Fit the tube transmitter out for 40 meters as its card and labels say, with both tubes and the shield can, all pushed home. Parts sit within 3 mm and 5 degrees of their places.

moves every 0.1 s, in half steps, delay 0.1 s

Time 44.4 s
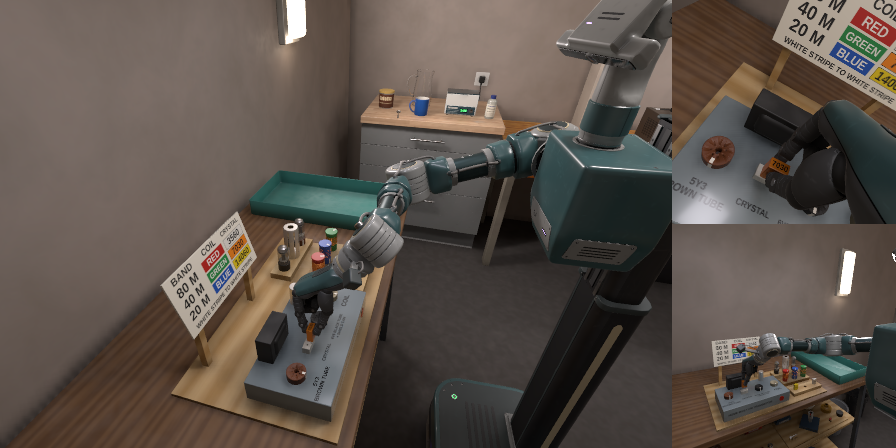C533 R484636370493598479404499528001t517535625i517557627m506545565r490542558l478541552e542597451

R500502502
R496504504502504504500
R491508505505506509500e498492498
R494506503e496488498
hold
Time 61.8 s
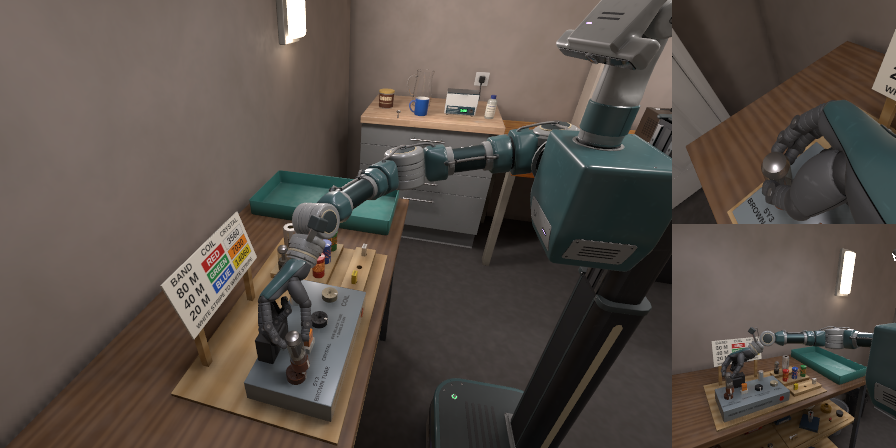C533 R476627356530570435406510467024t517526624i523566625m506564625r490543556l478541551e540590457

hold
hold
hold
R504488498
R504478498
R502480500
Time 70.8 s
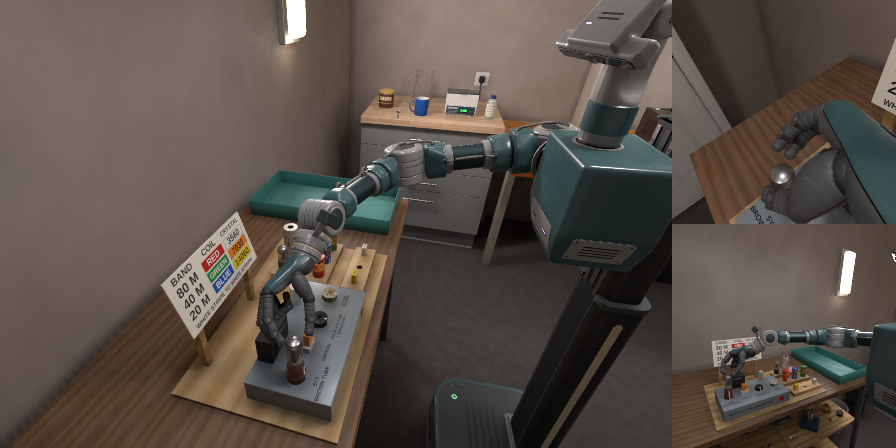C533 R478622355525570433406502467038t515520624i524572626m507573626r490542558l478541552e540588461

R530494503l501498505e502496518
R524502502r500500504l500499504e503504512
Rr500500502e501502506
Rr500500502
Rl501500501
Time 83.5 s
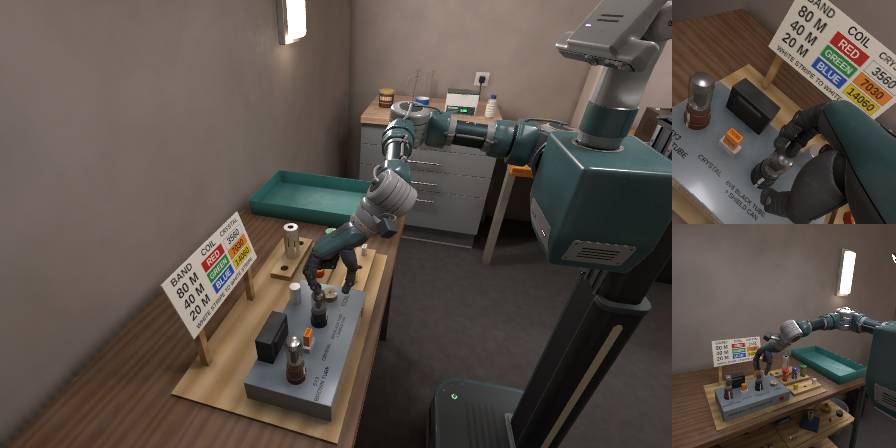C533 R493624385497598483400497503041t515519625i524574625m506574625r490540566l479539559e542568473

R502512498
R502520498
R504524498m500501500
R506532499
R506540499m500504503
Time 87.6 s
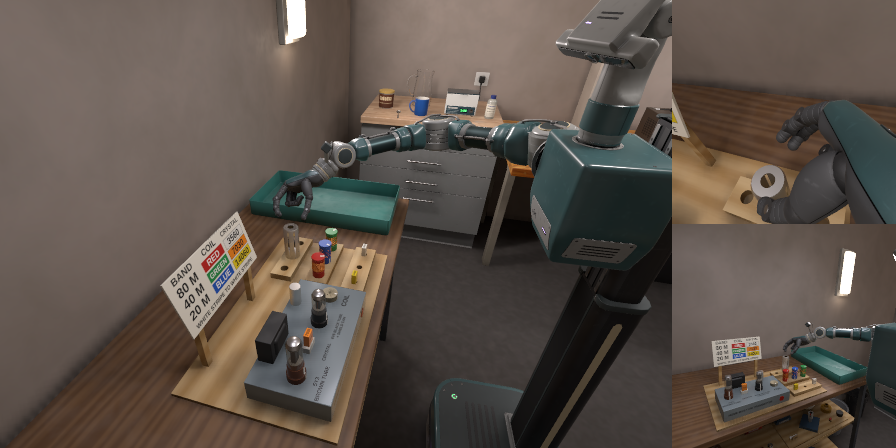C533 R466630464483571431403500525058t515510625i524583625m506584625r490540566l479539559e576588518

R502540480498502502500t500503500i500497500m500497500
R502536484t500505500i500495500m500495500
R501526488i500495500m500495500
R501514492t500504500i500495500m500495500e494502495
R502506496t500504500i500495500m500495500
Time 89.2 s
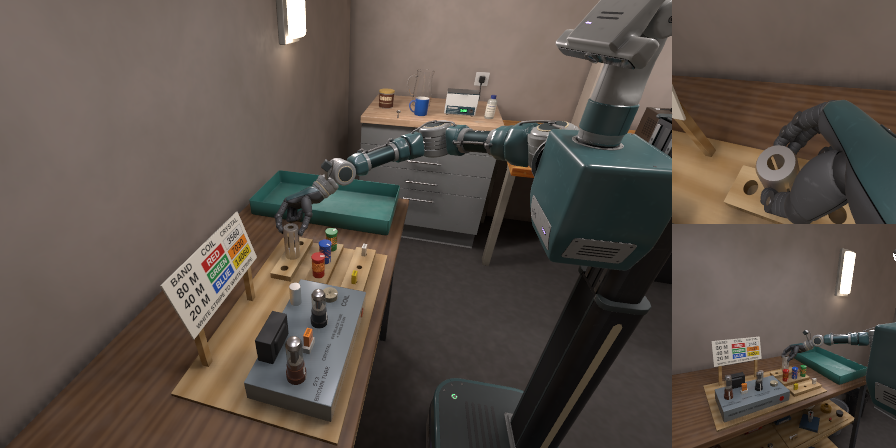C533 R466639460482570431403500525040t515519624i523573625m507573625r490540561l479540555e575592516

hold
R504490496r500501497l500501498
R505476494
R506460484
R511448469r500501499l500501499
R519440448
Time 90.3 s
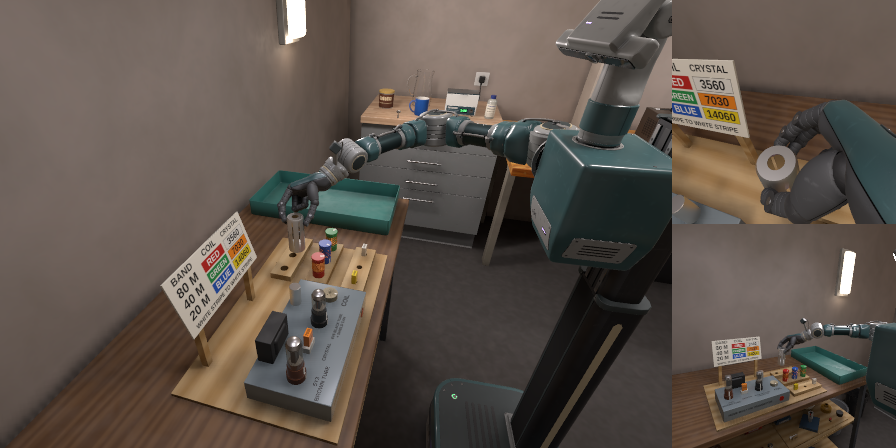C533 R472619441481570431403500526040t515519624i523573625m506573625r490542556l478542551e572583516

R532456405
R532460403
R532462401e459488464
R532466401
R534470403
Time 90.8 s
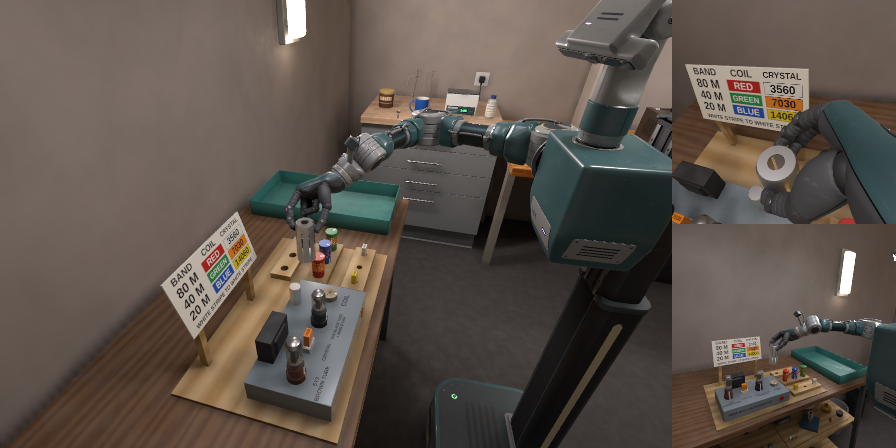C533 R480608416481570431403500526040t515519624i523573625m506573625r490542556l478542551e563580508

R531478407
R529486416498500500500
R525494428e470498459
R520504444
R512514463
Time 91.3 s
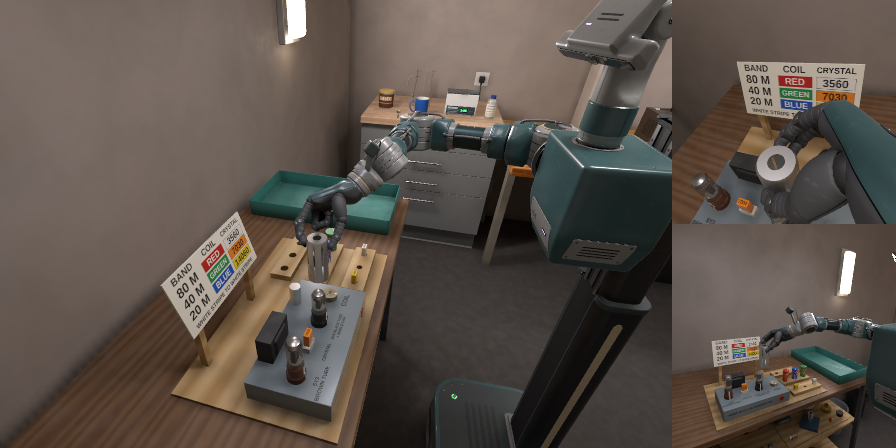C533 R487603393481569431403500526040t515519624i523573625m506573625r490542556l478542551e553580496

R506516479
R503508490
hold
hold
hold
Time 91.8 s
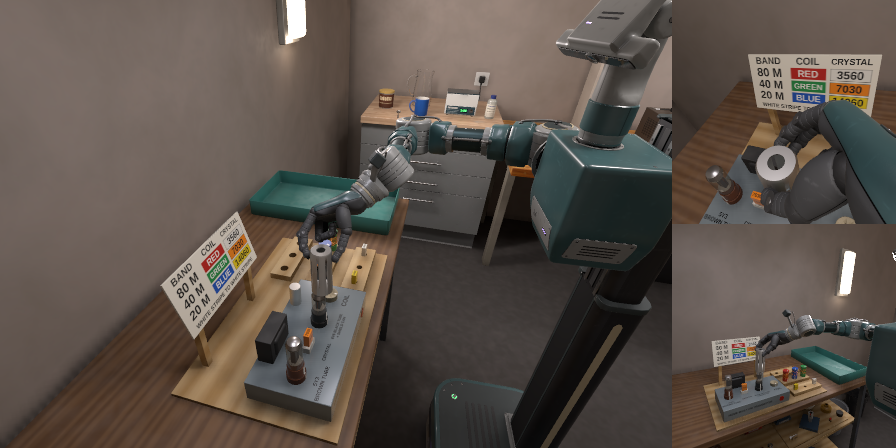C533 R489605388481569430403500526040t515519624i523573625m506573625r490542556l478542551e551581492

R496504498502502502500
R490510499504504502500t500516497i500492498r500501500
R492520497504504502500
R496530498
R502542498
R502548498e504524500
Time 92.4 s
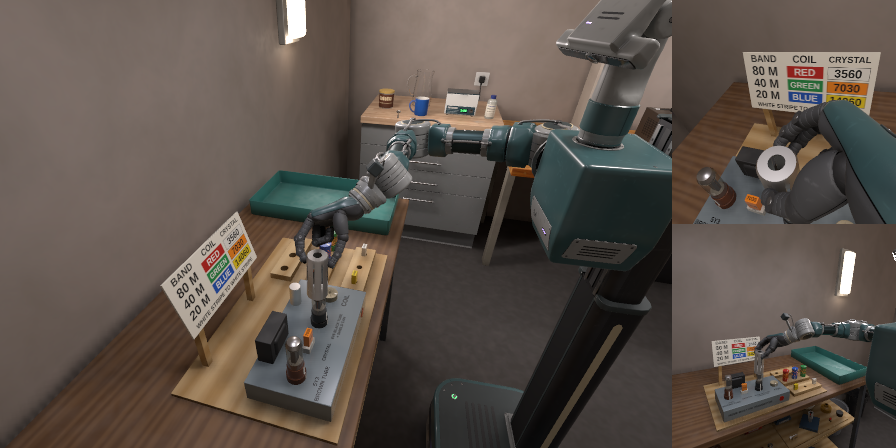C533 R487610388479571432404498528040t514519624i524573625m506573625r490543556l478542551e550584491

R502548496
R500548496
R500546498
R502540498
R502534498
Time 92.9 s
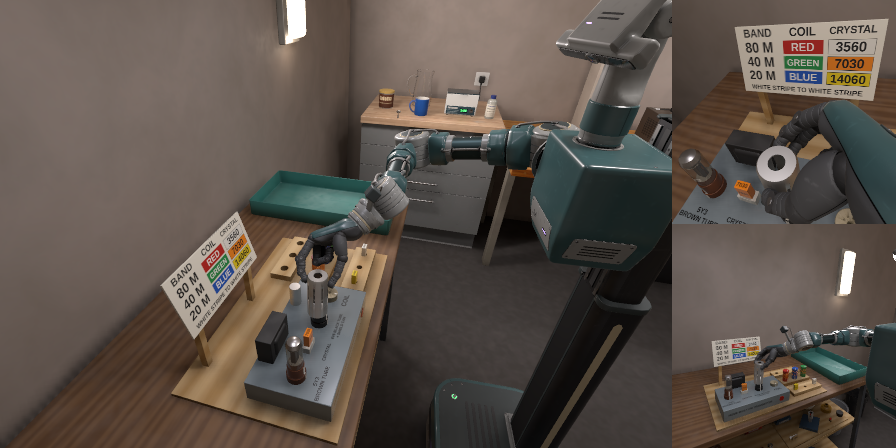C533 R487622388479570432404498528040t514519624i524573625m506573625r490543556l478542551e552591491

R502528498
R502522498e502510498
R502522498e500504498
R502520496
hold
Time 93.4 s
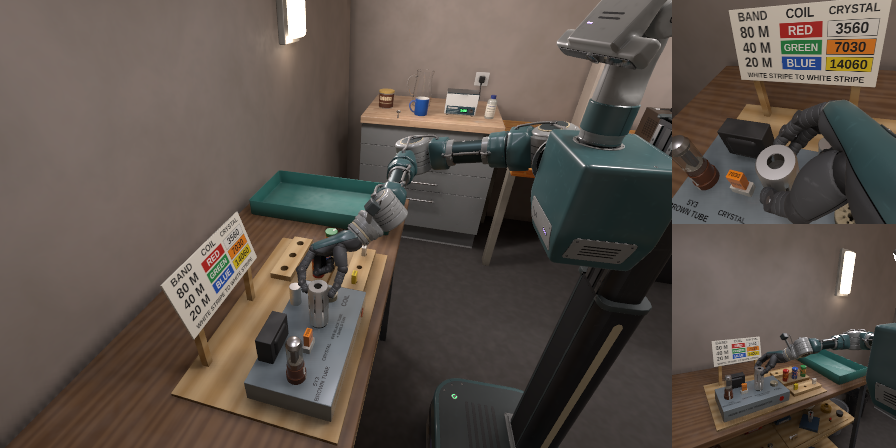C533 R487629389479570432404498528040t516519624i524574625m506574625r490543556l478542551e553595491

hold
hold
hold
hold
R500498500
hold
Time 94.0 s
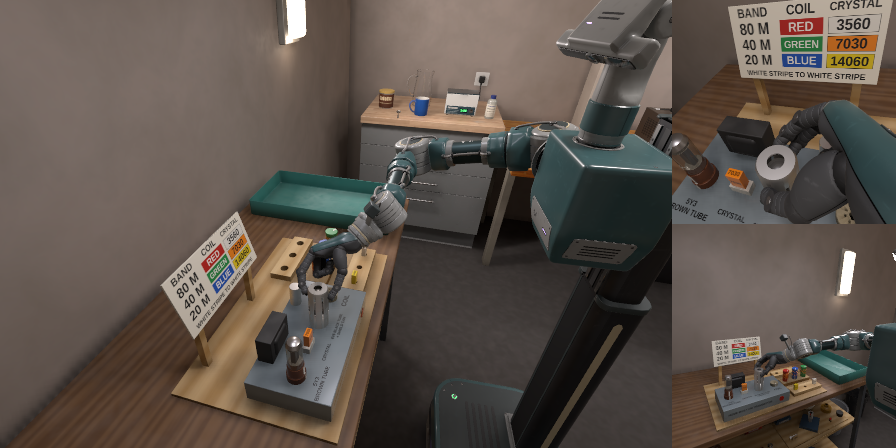C533 R487630388479571432404498528040t516519624i524574625m506573625r490543556l478542551e553596490

hold
Rt498515497
R500500498
hold
Rt499508499i499496499m500496499
R500502498t501500500i500501500m500501500
R500500498t500499500
Rt500499500i500502500m500502500
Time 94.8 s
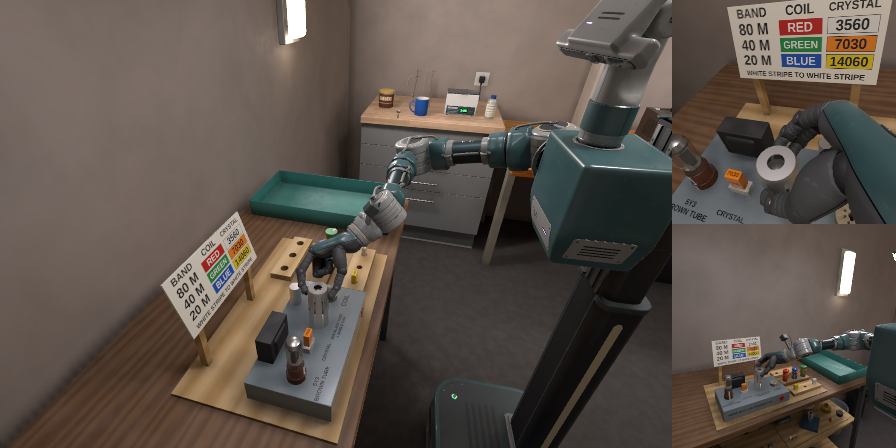C533 R487630389479570432404498528041t516518624i524574625m506573625r490543556l478542551e553595491

R502490496t499499500i500502500m500502500
R502476496t500498500i500503500m500503500
R504466496t500493500i500508500m500508500r500498503l500499503
R509460495t499494500i500506500r500499503
R517466490i500505500r500498506l501498506
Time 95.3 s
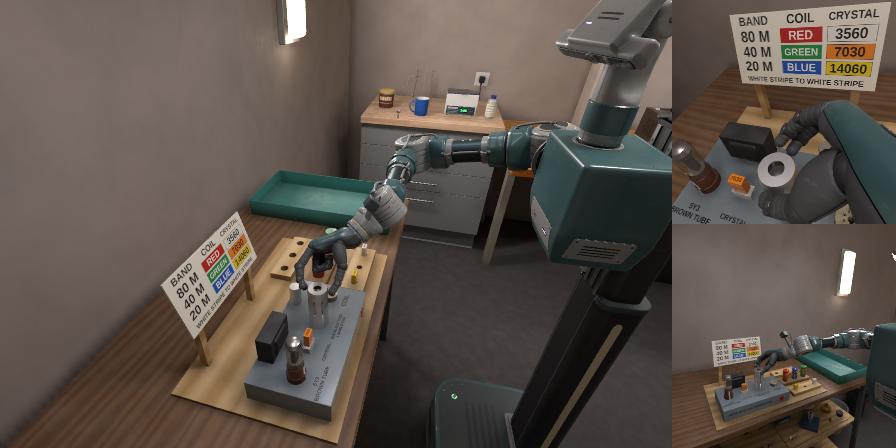C533 R487626389479570432404498528049t516514624i524579625m506578625r490543557l478541551e552593491

R526478484r500500504l501499504e494486495
R526490482m501501500r500499503l500500503
R520498486r500500502l500500502
R513508489r500500502
R509514495r500500502
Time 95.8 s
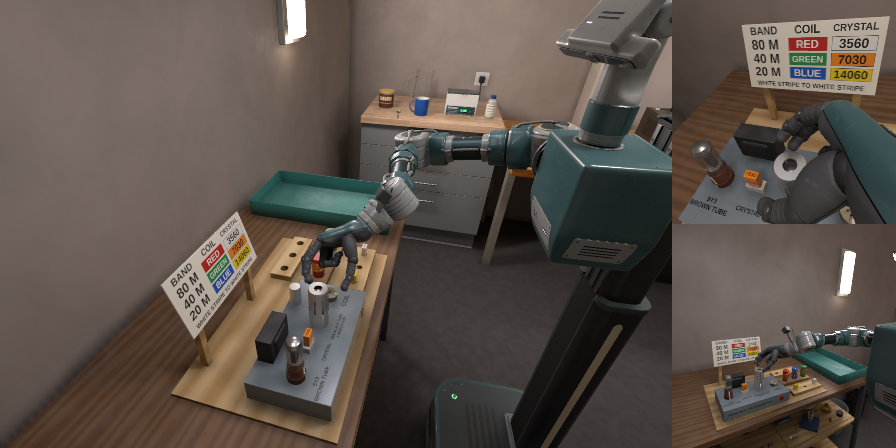C533 R492621386479571432404498528058t515510624i524583625m506583625r490541563l478540557e551591490

R506520497r500500502l501500501
R506524499l501500501
R508530499r500499501
R510540497r500499501l500499501
R508544497m497496501e504516500
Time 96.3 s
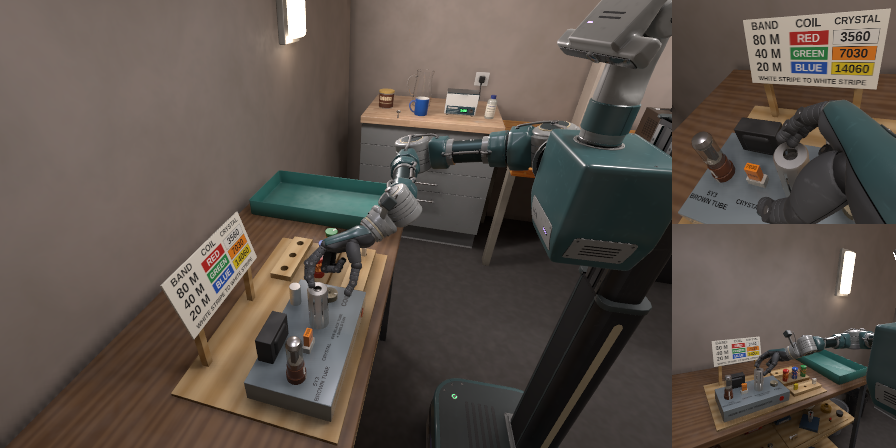C533 R493624385477570432404496528060t515510624i524583625m510587625r490541565l479540559e552595490

R508548497m495495502
R507550495m493493502
Rm491492502
Rm490490503
Rm489488503
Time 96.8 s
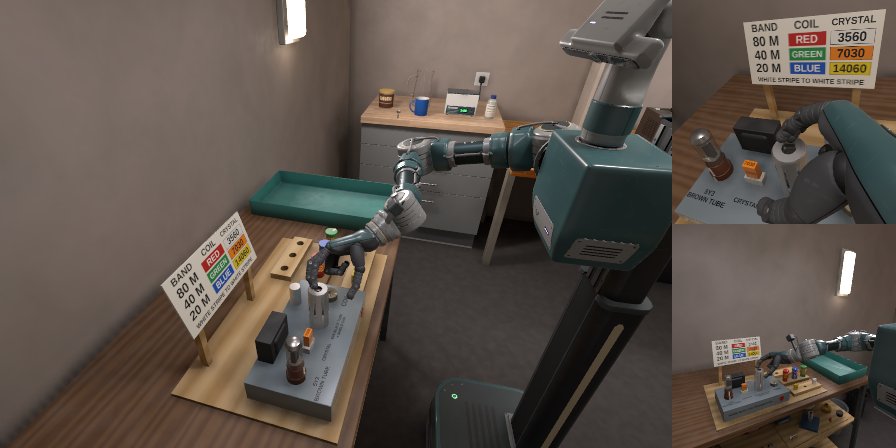C533 R495626386474569432404492528062t515510624i525583625m514590623r490540566l478539560e553597490

Rm488486503
R497534494m488485503
R486514495m488484502
R484492500m489484502
R492466515m491487501e498456516
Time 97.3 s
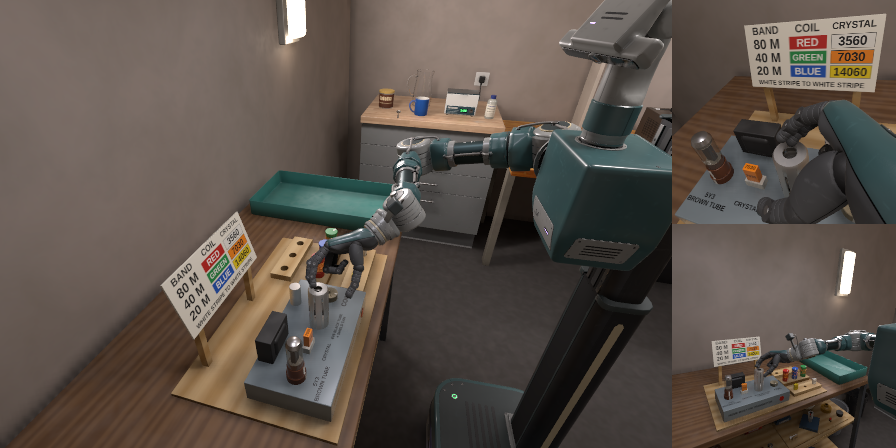C533 R493624386474569432404492528059t515510624i524583625m509584625r490540566l478539560e552596490

R502456544t500505500i500494500m499494499e514448542
R504458579499496494500m504501499
R502478599500488496500m505504499
R497492604502478498500t500501500i499500500m503502499
R496500602502474498500t500505499i499498500m501498499r500500499l501501499e569462575
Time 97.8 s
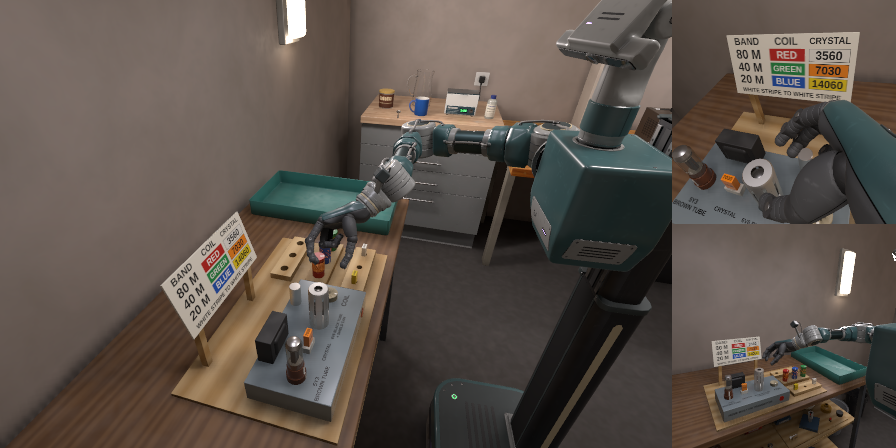C533 R492616400482571432403498524048t515514624i524578625m505576626r490540566l478539560e559586503

R494506602502472498500t500501500i500500501m501500500r500501500l501500500e566450565
R494508598502472500500t500505500i500497500m500499500r500500499l500500499e557454550
R495508594502474500500t500499500i501500500m500502500r500500501l500500501e550470539
R495510590502476500500m500502500e541500528
R495514590502474500500i500501500e534540520
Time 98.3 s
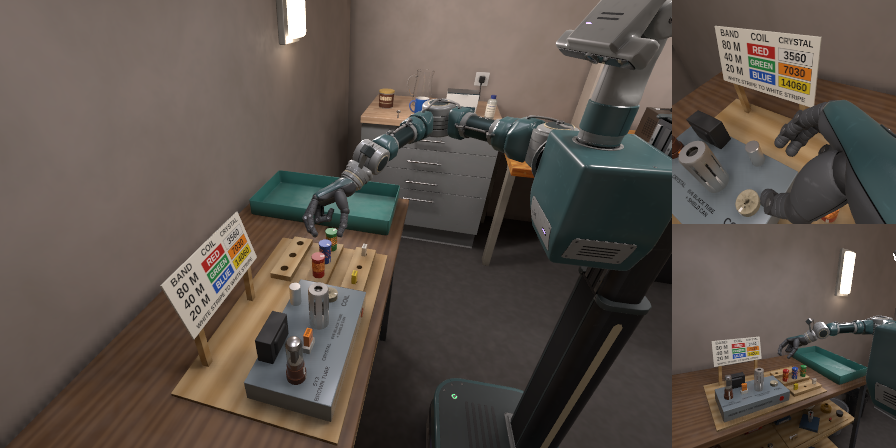C533 R491617428499572430400499500043t515518624i524576625m506575625r490540565l478539559e575576518

R497518592502472498500e531562513
R498522596502470498500e521552506
R501526595502468500500e508538499
R499530592502472500500
R499534586502478500500
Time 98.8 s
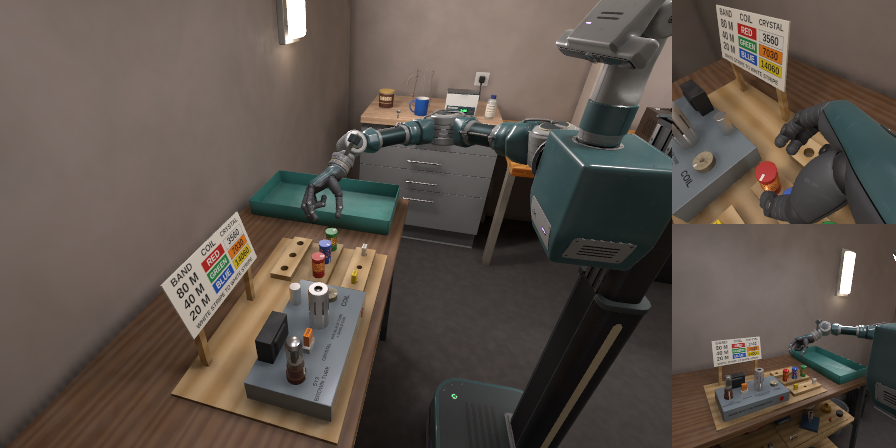C533 R490622454517572433403500475046t515516624i524577625m506577625r490540566l479539560e582586522

R501540572500486500500
R504542557
R505542535502498500500
R505536515
R504524500
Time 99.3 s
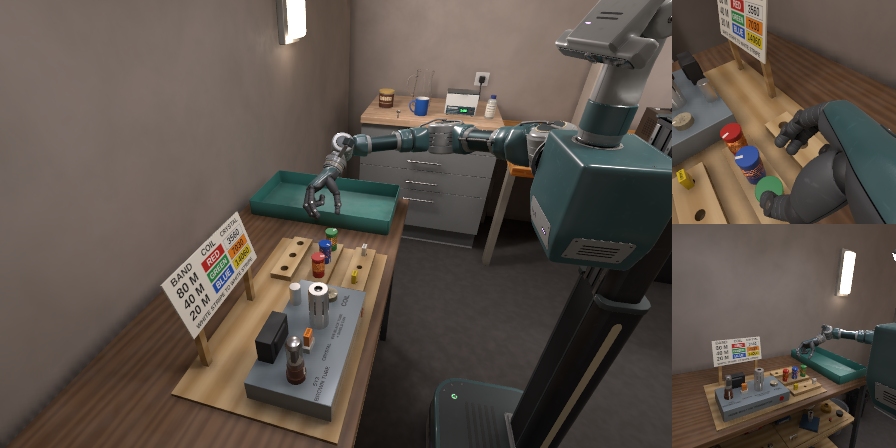C533 R490633472525572435406500465046t515516624i524577625m506577625r490540566l479539560e582593520

hold
hold
hold
R507512491
R512528481e504508500
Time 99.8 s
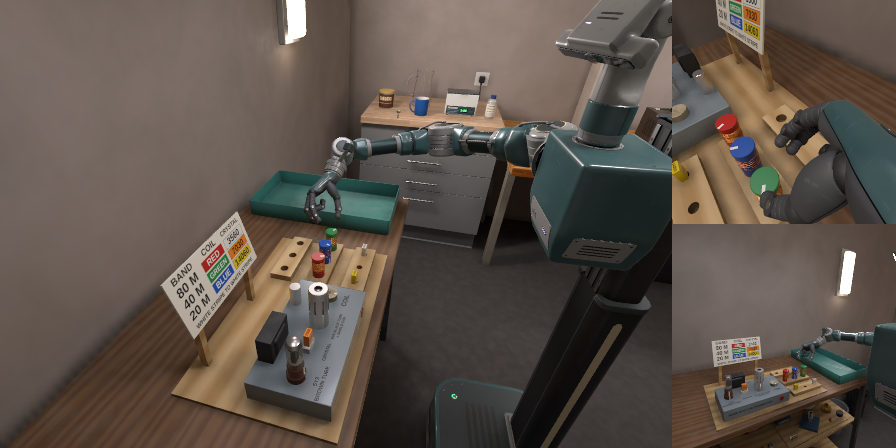C533 R491636473525573436407500464046t515516624i524577625m506577625r490540566l479539560e582594520

R514538479e504512498
R510536483t500503500i500497500m500498500e502516496
R508532485t500505500i500495500m500496500e501518494
R505526488m500496500e499516494
R503514494t500504500i500495500m500496500e496508496
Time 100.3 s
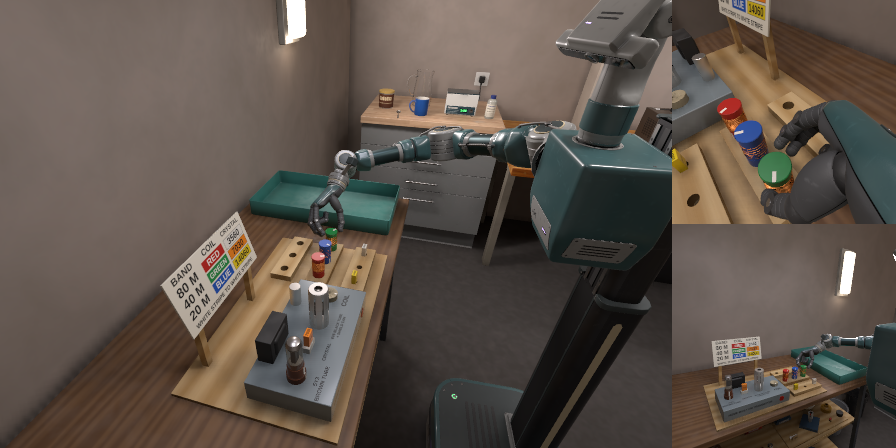C533 R493645469525573436407500464040t515519624i524573625m506575625r490540566l479539560e583597520

R502508496t500503500i500495500m500496500e496504498
Rt500503500i500495500m500496500
Rt500503500i500495500m500496500
Rt500503500i500495500m500496500
Rt500499500i500501500m500496500
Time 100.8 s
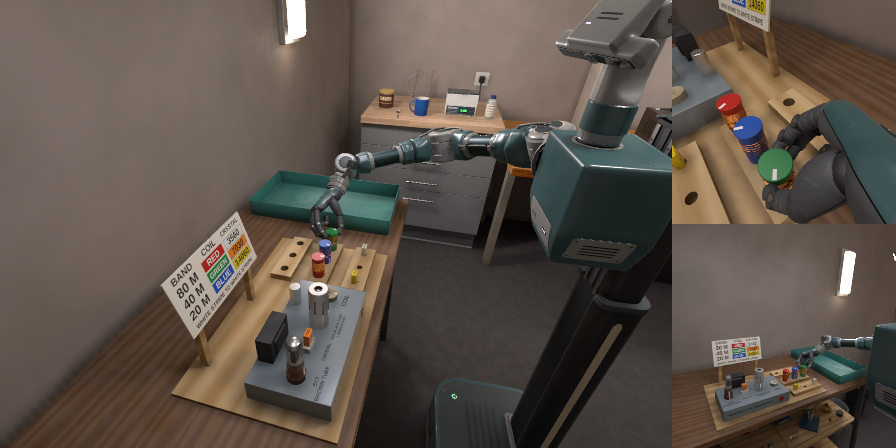C533 R493647468525573436407500464031t515523624i524567626m506569625r490540566l479539560e583598519

Ri500501500m500496500
Rm500498500
R502494498t500506499i500496499m500500499r500500499l500500499
R502482498t501511498i499493499m500498499r500500497l501500497
R502464496t501507499i500495499m500499499
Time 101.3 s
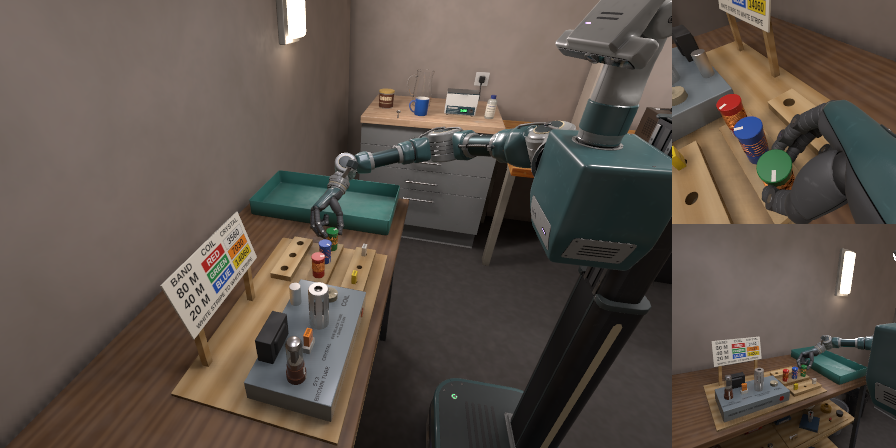C533 R493646468525573436407500464029t515522624i524567625m506566625r490540566l478539560e583598519

R503444492t501507499m500498499r500500497
R501426486500502500500t501508499m500497499r500500497l500500497
R503414468500512500500t501509499i499496499e514458518
R505412452500524500500i499495499m500496499r500500497
R508426442500532500500t501509498r500500497l501501498
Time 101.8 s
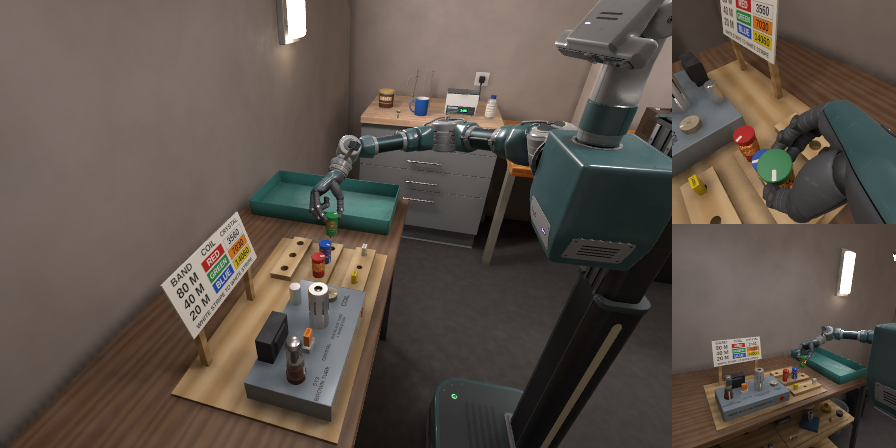C533 R493629464521573435404500470028t515523624i524566625m506566625r490540561l479539555e585591522

R506442436500536500500l501501498
R507456432498538500500t501510498r500501497l500501498
R507464428498536500500t501511498i499494499l500501498
R507472428498534500500m499496499
R507478428500534500500t501512497i499493498m499495498r500501499l500501499
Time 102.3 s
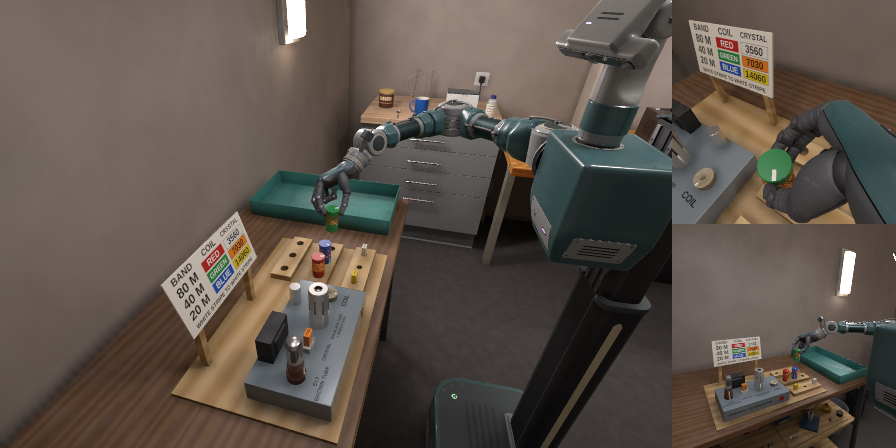C533 R494616447499573431400500502028t515524624i524566626m507566625r490541558l479541552e588579526

R506486424500534500500
R504490420500538500500l500501499e451530471
R504498418498540500500m500496499r499501499e438538460
R504504416498540500500t502512498
R504516416498538500500
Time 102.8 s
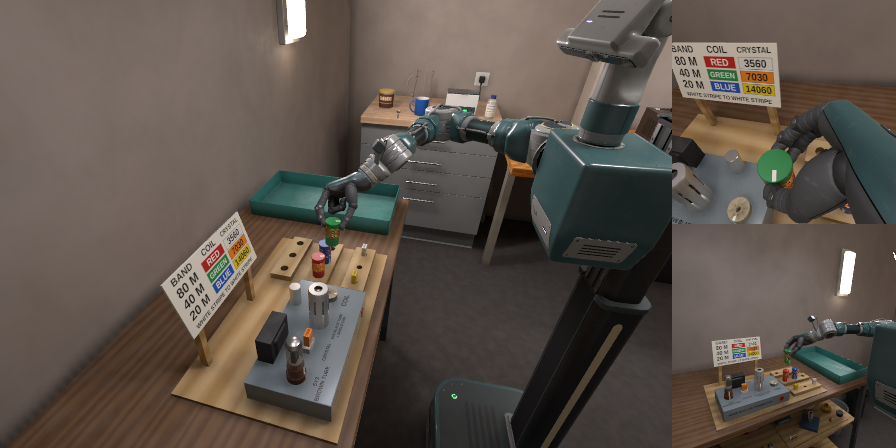C533 R494614427476573436406500535027t515524624i524565625m506566625r490542556l478542551e577580519

R504526416498536500500
R505542426500528500500
R504550444500516500500e457534443
R501550466500508500500
R502544484
